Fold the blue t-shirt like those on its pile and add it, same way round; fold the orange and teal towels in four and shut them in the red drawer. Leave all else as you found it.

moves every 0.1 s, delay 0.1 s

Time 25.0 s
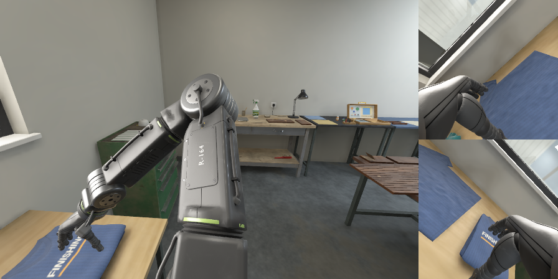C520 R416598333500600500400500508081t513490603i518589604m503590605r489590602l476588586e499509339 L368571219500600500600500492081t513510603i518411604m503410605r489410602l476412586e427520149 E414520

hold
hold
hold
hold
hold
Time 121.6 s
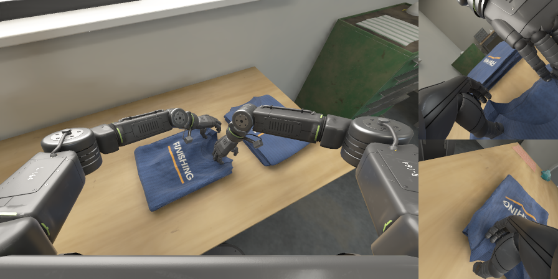C554 R517644337523597511412526461046t512510604i518568605m503569605r490569602l476571592e583572303 L502644367524597510412526461046t513490605i518432605m503431606r489431602l477429592e421581305 E500554

R522498509 L522498508
R522497509 L521497508
R520494508 L520493508t501500500
R518489507 L518488507
R513484505 L514483505
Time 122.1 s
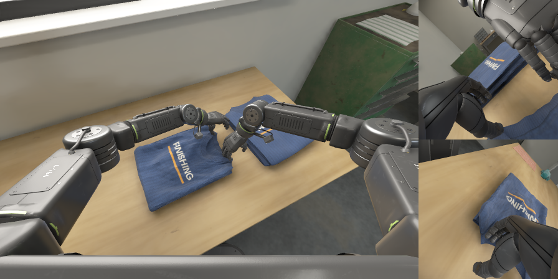C554 R525642340523597511412526461046t512510604i518568605m503569605r490569602l476571592e587571301 L510643370524597510412526461046t512490605i518432605m503431606r489431602l477429592e431582307 E500554

R510480504 L509480503
R506481502 L506481501
R502484500e502491502 L502483500
R501490499e501493502
R500494499
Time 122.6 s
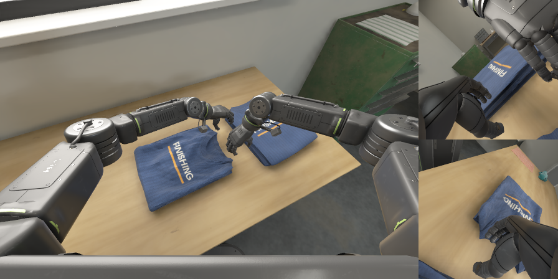C554 R529636342523597511412526461046t512510604i518568605m503569605r490569602l476571592e590568300 L514636372523597510412526461046t513490605i518432605m503431606r489431602l477429592e433578309 E500554

L500497499
hold
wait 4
R499499499 L498498498
hold
hold
